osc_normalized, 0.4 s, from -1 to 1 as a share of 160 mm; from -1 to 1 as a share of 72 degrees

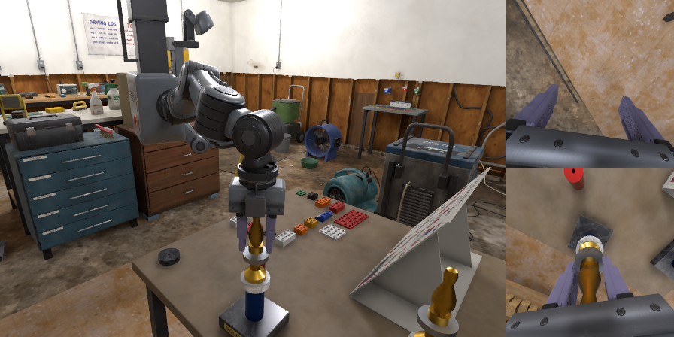R 5 -903 1006, 0 0 -100, 85 -53 0, 39. L 607 205 724, 1 -1 -100, -71 -70 0, 94. Base. Camera -221 -1316 1323, 44 83 -34, 89 -46 1

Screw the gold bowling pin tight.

[-0.001, 0.008, -0.038, -0.003, 0.001, 0.025, 0.17, 0.000, 0.000, 0.000, 0.000, 0.000, 0.000, -1.00, 0.000, 0.000, 0.000]
